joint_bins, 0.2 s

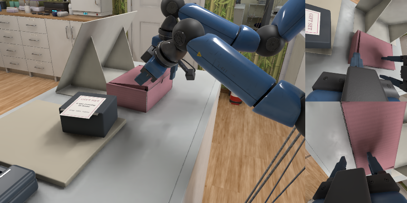R joints -34 28 85 -2 -107 -72, 524 76 95, 10 3 -99, 96 27 11, 66. L joints 3 -13 129 4 -71 20, 492 223 117, 71 -3 -70, 26 -92 30, 0. Torso joints 762. Base. Camera 19 720 381, 58 -68 -44, -75 -66 3

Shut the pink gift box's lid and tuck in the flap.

128 128 128 128 128 128 178 130 130 120 132 133 126 0 128 128 128 128
